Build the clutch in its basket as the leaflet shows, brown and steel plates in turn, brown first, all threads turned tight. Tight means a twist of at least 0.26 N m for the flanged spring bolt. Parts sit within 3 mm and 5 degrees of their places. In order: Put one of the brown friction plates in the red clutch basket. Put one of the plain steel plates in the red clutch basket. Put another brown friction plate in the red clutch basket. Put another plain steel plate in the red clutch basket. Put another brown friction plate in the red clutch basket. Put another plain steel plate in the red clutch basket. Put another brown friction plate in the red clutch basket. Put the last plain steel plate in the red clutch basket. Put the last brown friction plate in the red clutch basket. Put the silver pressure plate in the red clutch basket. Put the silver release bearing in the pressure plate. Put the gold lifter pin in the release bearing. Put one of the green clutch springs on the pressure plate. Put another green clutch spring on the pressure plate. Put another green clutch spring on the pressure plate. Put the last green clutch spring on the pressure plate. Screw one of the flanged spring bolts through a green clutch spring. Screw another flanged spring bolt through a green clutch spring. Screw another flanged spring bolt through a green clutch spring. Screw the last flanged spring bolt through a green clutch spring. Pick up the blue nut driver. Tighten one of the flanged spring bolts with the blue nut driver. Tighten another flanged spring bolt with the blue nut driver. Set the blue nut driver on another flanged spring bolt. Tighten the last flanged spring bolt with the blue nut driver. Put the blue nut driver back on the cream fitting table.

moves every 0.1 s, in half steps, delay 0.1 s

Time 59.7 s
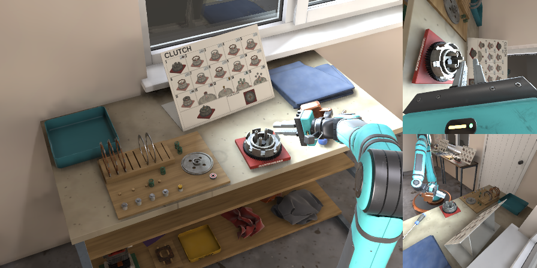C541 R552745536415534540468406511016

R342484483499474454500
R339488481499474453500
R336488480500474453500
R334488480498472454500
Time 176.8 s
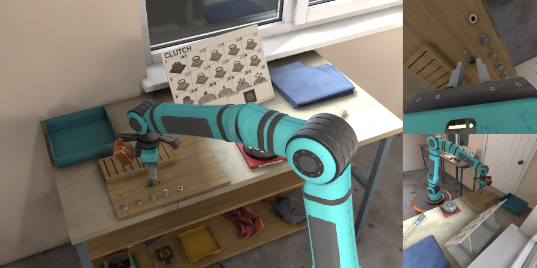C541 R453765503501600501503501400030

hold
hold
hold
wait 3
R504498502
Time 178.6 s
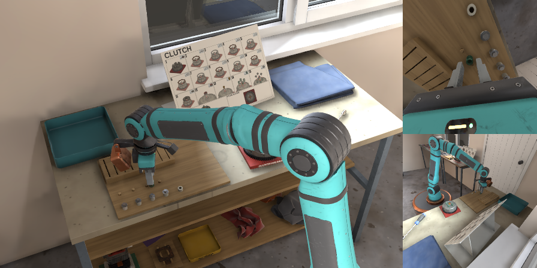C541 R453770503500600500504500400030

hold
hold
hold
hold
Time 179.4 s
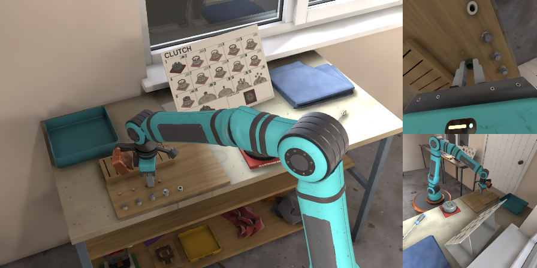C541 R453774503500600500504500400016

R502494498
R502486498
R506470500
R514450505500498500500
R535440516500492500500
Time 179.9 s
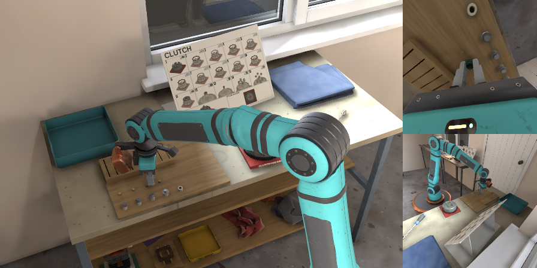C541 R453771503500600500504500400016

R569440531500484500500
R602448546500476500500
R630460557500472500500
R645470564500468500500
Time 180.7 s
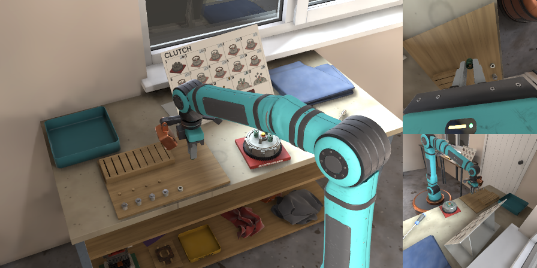C541 R490758520499600500533500406016

R656476569501466498500
R657478566501466498500
R659478563501466498500
R656484553502468497500
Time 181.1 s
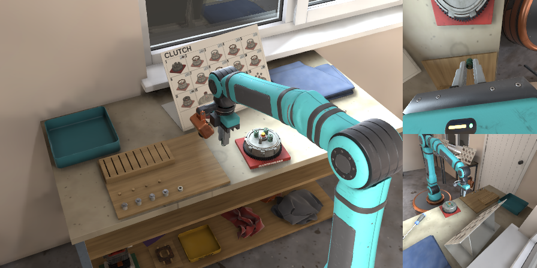C541 R515754531499600500551500414016

R649490541502470497500
R624498525502474497500
R590502513500480497500
R555504506500488497500
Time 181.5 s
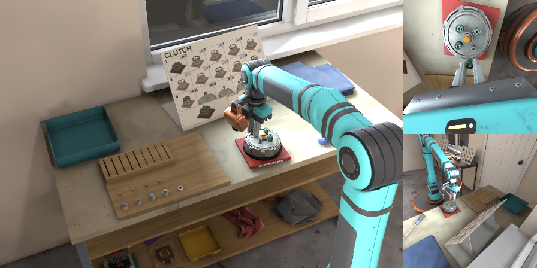C541 R539753538499600500565501424016

hold
R508500500
hold
hold
hold
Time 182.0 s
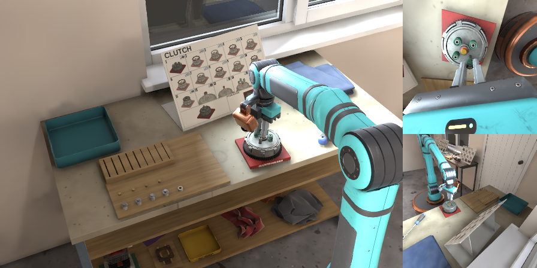C541 R544754539500600500568500426016

hold
R498498496
hold
hold
R500496497
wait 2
R500500497
R501504499
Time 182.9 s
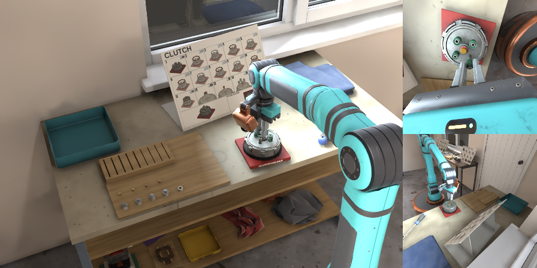C541 R544754539500600500568500426016

R501510499
R501516499
R500522497
R500528497
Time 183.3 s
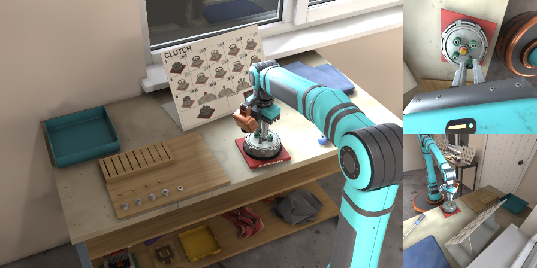C541 R544755539500600500568500426016

R500528497
R500524497
hold
hold
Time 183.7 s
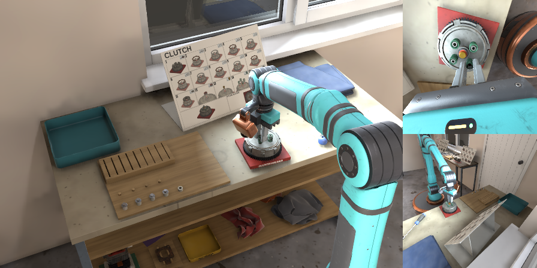C541 R544760539500600500568500426016

R500500497
hold
hold
R501498499500500500510
R501496499500500500507
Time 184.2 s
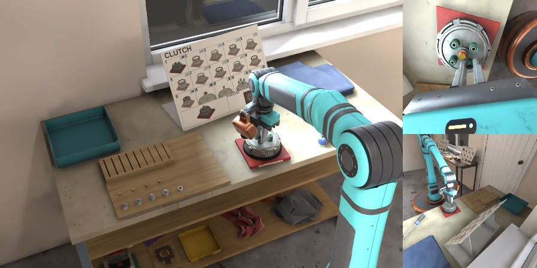C541 R544761539500600500568500426026

hold
hold
R500494497
R500486497
R490474493
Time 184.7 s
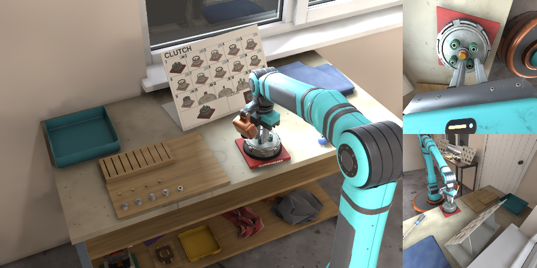C541 R544761539500600500568500426023

R473464488501498501500
R439464474501496501500
R402472459500494500500
R372488441500492500500
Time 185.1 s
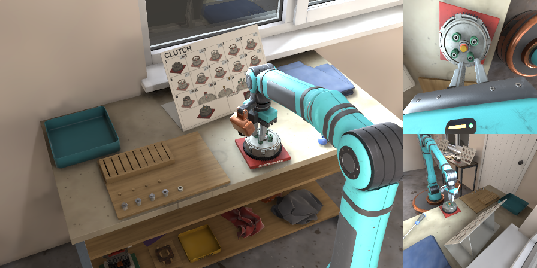C541 R538756537500600500569500427023

R355502426500490500500
R352512415500490500500
R350518407499490501500
R352522402499490501500
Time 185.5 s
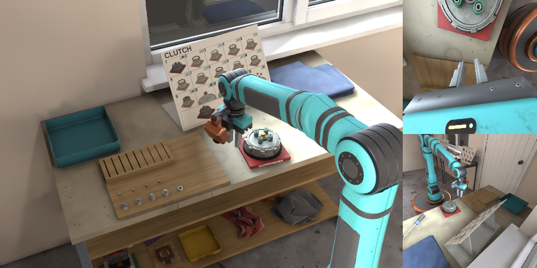C541 R514756525501600500572500431023

R351524401500488503500
R351524400500488503500
R353524401500488503500
R358524405498490501500
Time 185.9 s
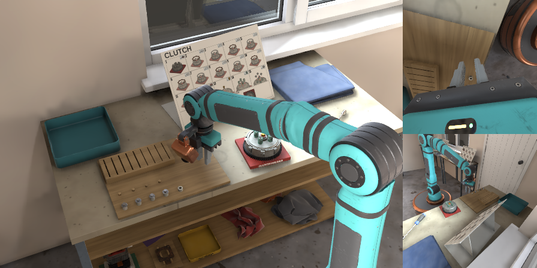C541 R492760511501600501576500435023

R369526411498492501500
R394528429498492501500
R428526450
R458520472
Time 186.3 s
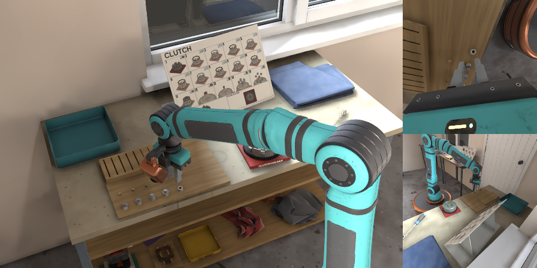C541 R468765495501600501580500439023

hold
hold
hold
hold
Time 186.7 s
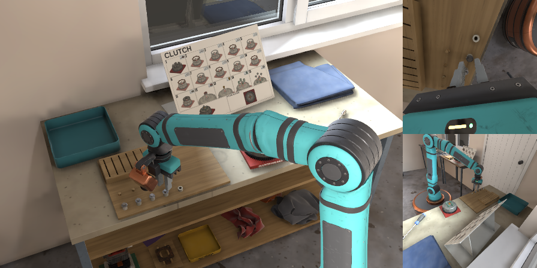C541 R465767492500600500580500440023

hold
hold
R503498500
hold
hold
R503498500
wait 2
R502504499
R502510499
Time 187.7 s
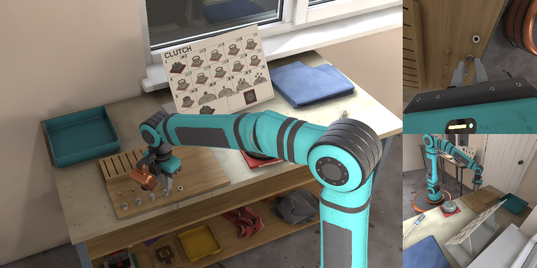C541 R465767493500600500580500440023

R502518499501502502500
R502524499
R502522499
R502518499
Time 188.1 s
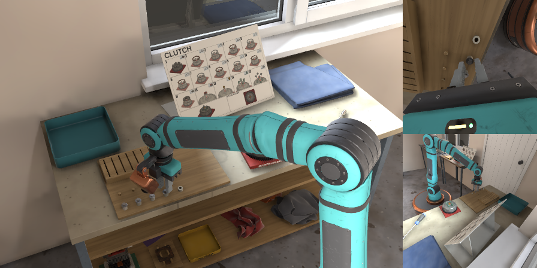C541 R465771493500600500580500439023

hold
hold
hold
hold
R503498500500500500477
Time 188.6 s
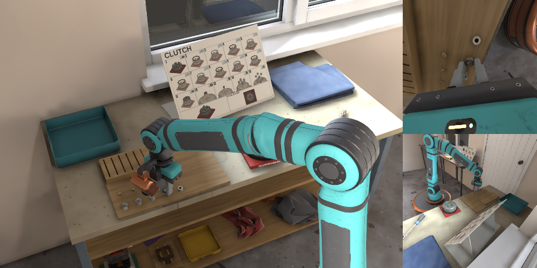C541 R465772493500600501580501439023

hold
hold
hold
R502494499
R502486499
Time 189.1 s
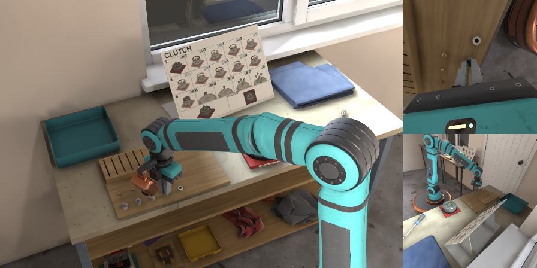C541 R465772493500600500580501439009

R502466499
R503440500
R512420506500498500500
R531412517500492500500
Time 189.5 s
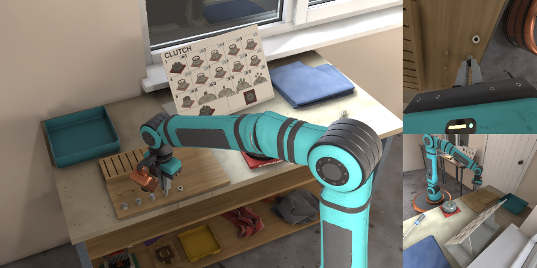C541 R465767493500600500580500439009

R562424539500484500500
R595446561500474500500
R624468579499468498500
R640482588499462498500
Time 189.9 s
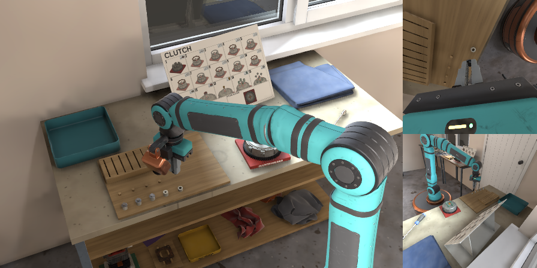C541 R476755500499600500585501448009

R648488593501460497500
R649488595502460499500
R650488597502460499500
R652490596501460497500
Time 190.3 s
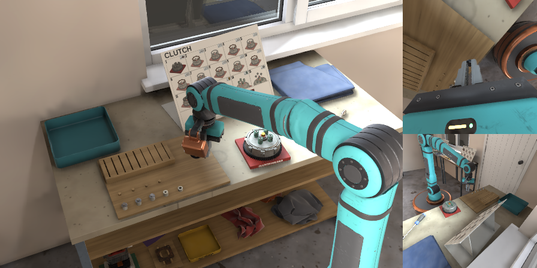C541 R503753517499600499596501472009

R653492594501458498500
R654492589503458497500
R651496578502462498500
R639500564502466498500
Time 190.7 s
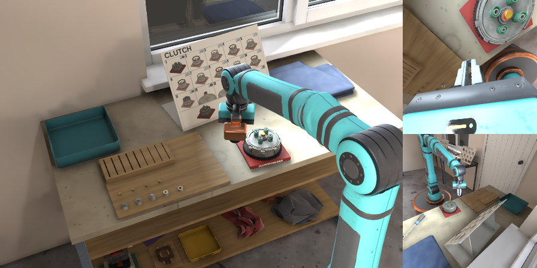C541 R525752531499600500600501493009

R612508545502472498500
R576512526502482496500
R542510512502490496500
R518506503
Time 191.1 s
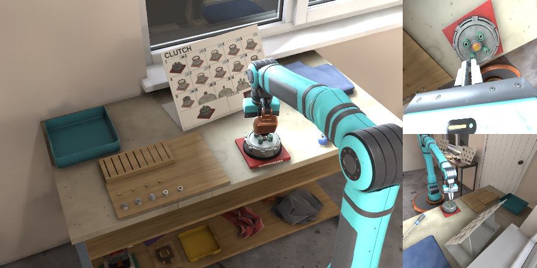C541 R543753538499600500600501508009

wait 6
R498498498
hold
hold
hold
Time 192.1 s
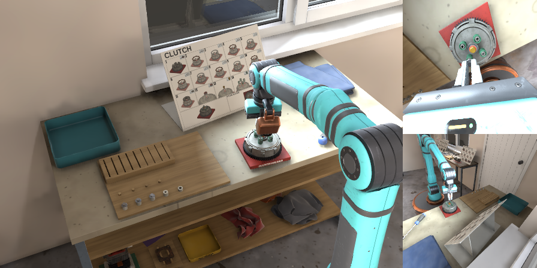C541 R544754539500600500600500509009

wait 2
R500500498
R500502498
R500506498
R500508498
R500508496
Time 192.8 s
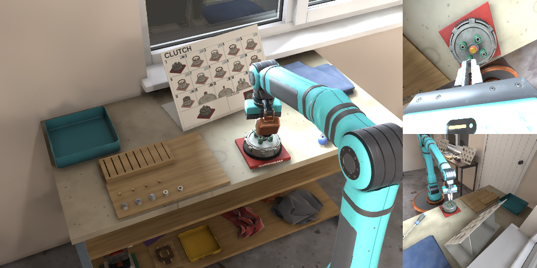C541 R544755539500600500600500509009

R500506496
R500504496
hold
hold
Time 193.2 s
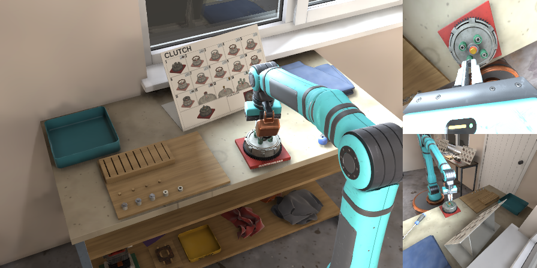C541 R544756539500600500600500509009

hold
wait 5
R500498498500544500500
R500498498500590500500
R500498498500626500500
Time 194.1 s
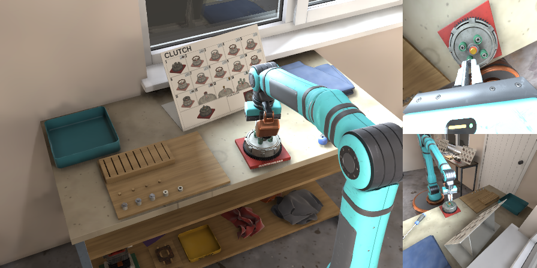C541 R544756539500600500600500504009

R500498498500636502500
R499496498501638502500
R501496497501640502500
R500496497501640502500
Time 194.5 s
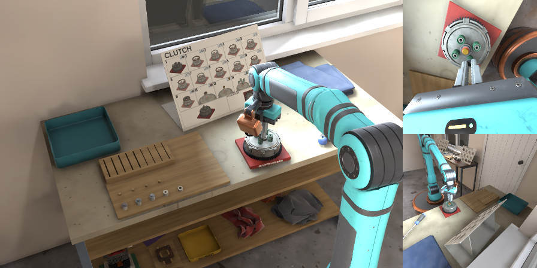C541 R544756539500600500568500427009

R500496497502640501500
R501496498500638500500
R500496498500638500500
R500496498500638500500
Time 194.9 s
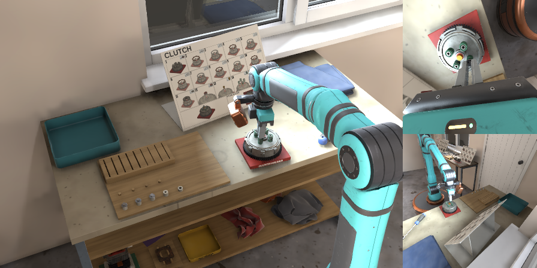C541 R544756539500600500494500400009

R500496498502640500500
R499496498502640499500
R501496497500640500500
R500496497500638500500
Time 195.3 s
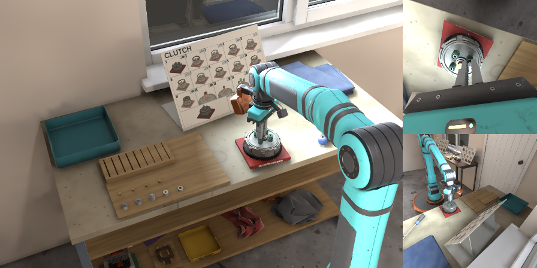C541 R544756539500600500423500436009

R499496497500638500500
R501496498500640500500
R500496498500640500500
R500496498500640500500
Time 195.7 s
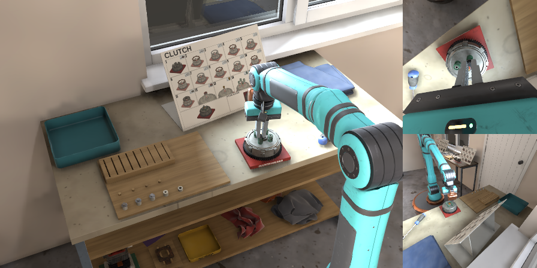C541 R544756539499600500401499512009

R500496498500638498500
R499496498500640500500
R500496497500640500500
R500496497500640500500
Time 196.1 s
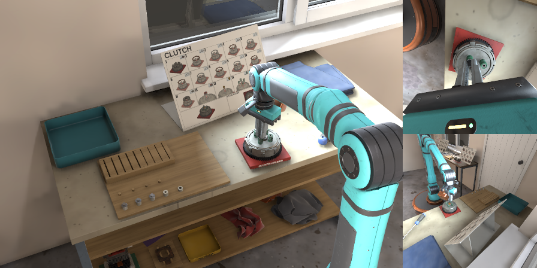C541 R544756539500600500433500574009

R499496497500638500500
R499496497500638500500
R500496498500640500500
R500496498498640500500
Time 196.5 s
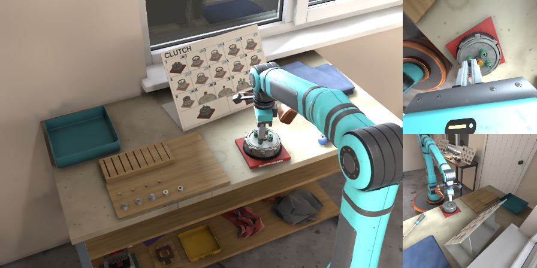C541 R544756539500600501518499598009

R499496498498640501500
R499496498498618501500
R500496497500576500500
R500496497500514500510
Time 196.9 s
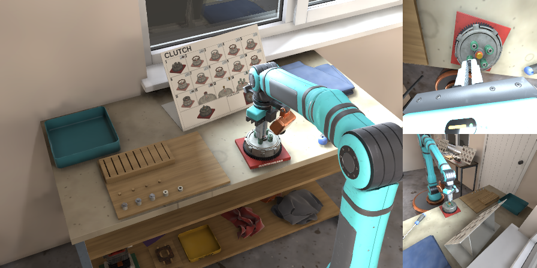C541 R544756539500600500577500564009

R499496497500446500507
R499496497500396500500
R500496497500368500500
R500498497500360500500
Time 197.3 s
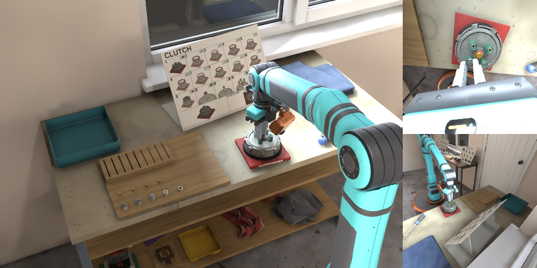C541 R544756539500600500560500580016

R501498497500358500500
R499498498500358500500
R500498498500358500500
R500496498502358500500
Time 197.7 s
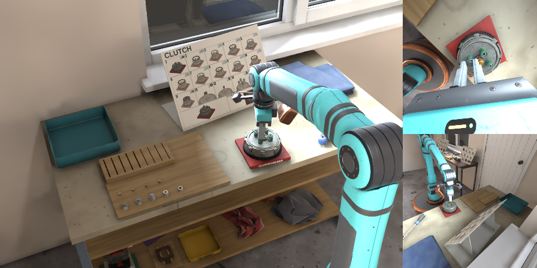C541 R544756539500600500481500598016

R501496498502358501500
R501496498502358501500
R500498497500358500500
R500498497500358500500
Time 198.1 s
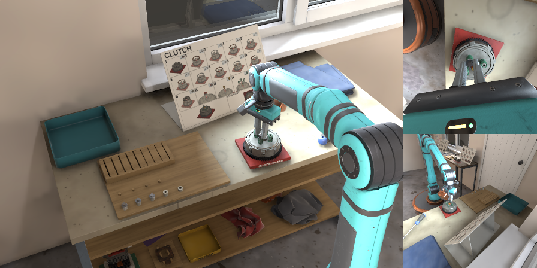C541 R544756539500600500415500552016

R501498497500358500500
R501498498500358500500
R500498498500358500500
R500498498500358500500
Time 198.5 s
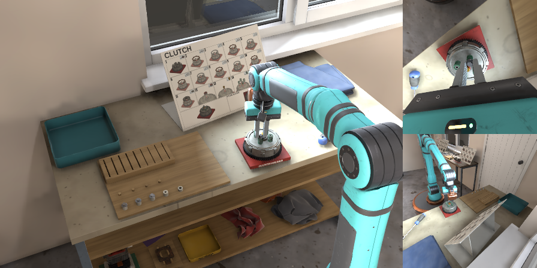C541 R544756539500600500402500482016

R499498497500358500500
R499496497500358500500
R500496497500358500500
R501496497500358500500
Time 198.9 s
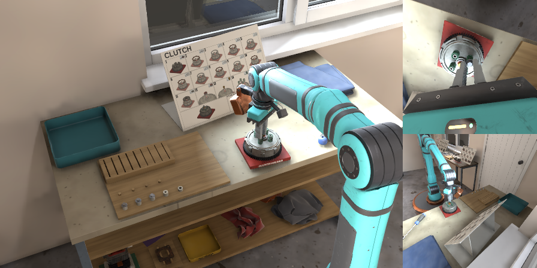C541 R544756539501600500447500415016

R501498497498358501500
R500498498498358500500
R500498498500358500500
R501498498500358500500
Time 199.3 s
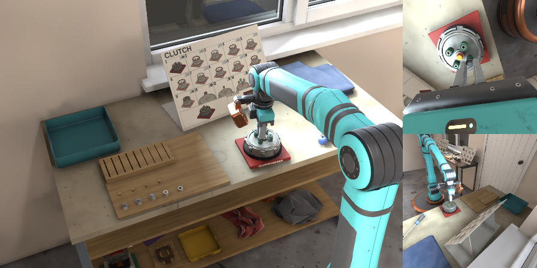C541 R544756539500600500527500404016

R501498498500372500500
R500498497500412500500
R499498498500470500484
R499496498500542500500
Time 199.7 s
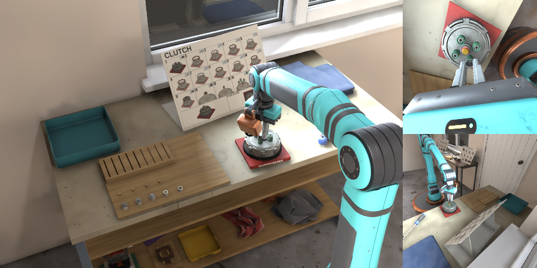C541 R544756539500600500585500447016

R501496497500596500500
R501496497500630500500
R500498497500640500500
R501498498500642500500
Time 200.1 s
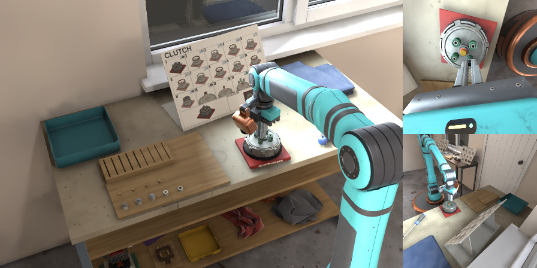C541 R544756539500600500549500413009

R501498498500642500500
R500498498500642500500
R500498498502642500500
R500498498502642500500
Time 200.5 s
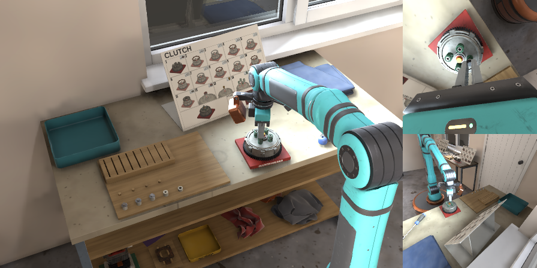C541 R544756539500600499469500405009

R501498497502642499500
R500498497500642500500
R500498497500642500500
R499498497500642500500
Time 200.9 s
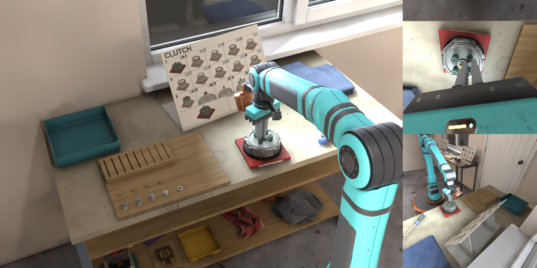C541 R544756539500600500414500449009

R501498498500642500500
R500498496500642500500
R500498496500642500500
R499498498499642498500
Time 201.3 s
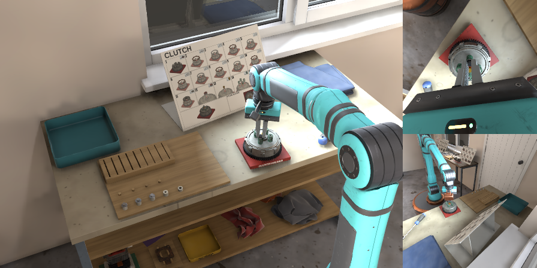C541 R544756539499600500404499530009

R501498497499642498500
R500498497500642500500
R500498497500642500500
R499498497500642500500
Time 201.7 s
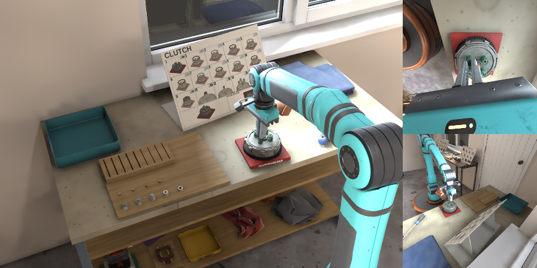C541 R544756539500600500457500591009

R499498498500642500500
R500498498500642500500
R500498498500642500500
R499498498498634501500
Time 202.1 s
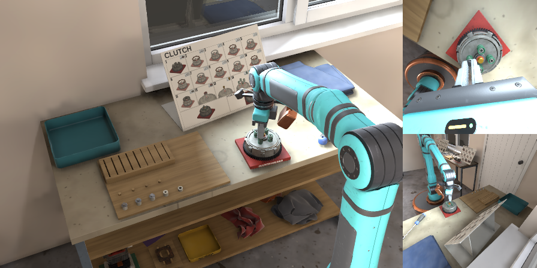C541 R544756539500600500548499588009

R499498498498596501500
R500498497500552500500
hold
hold
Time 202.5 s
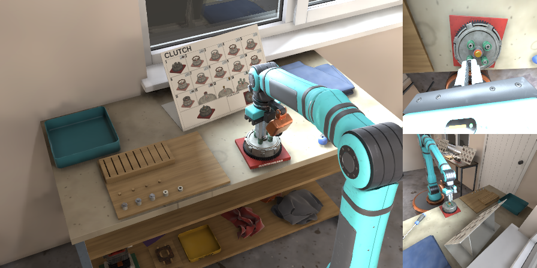C541 R544756539500600500585500553009

hold
hold
R499498497500454500510
R499498497500408500507
